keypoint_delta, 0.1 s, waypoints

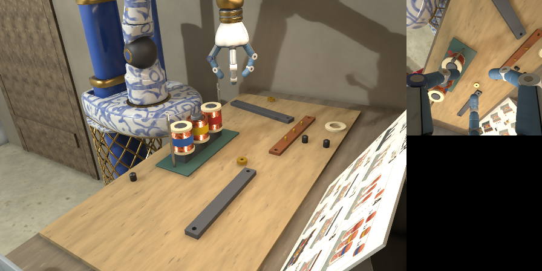R 57 301 913, -1 100 0, 84 1 -54, 59, tips 0 -38 139, 33 18 139, -32 18 139. Base. Camera 498, -4 46 89, 100 9 0

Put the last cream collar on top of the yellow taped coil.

R626524509504500494501499506t500500500i499500501m500500500 B500500500
